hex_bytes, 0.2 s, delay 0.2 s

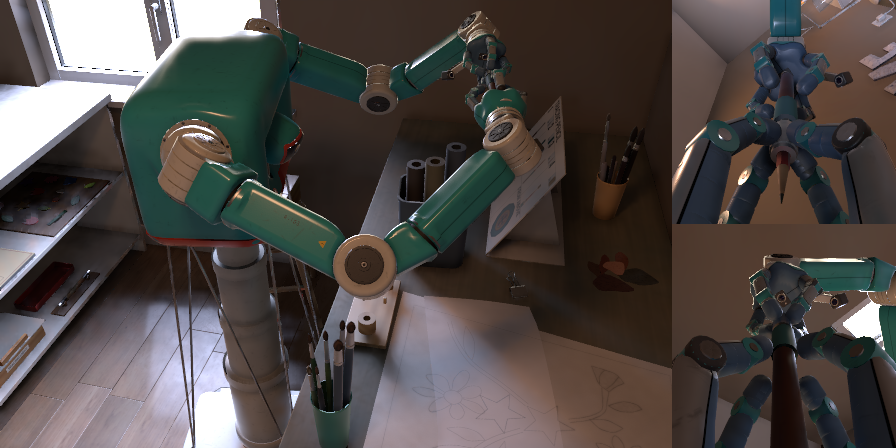R 267 487 1071, 7 0 100, -100 4 7, 27, tips 0 -19 123, 20 0 123, 0 22 123, -20 0 123. L 273 485 1148, -9 1 -100, -13 99 2, 10, tips 0 12 122, 12 0 122, 0 -12 123, -12 0 122. Base. Camera 1031, -2 59 81, 100 4 0

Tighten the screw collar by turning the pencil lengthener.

800800800800800800EB78008328017D48008028007C9801829800802800800800800800800FFC800800800800800800800800800800800800800800800
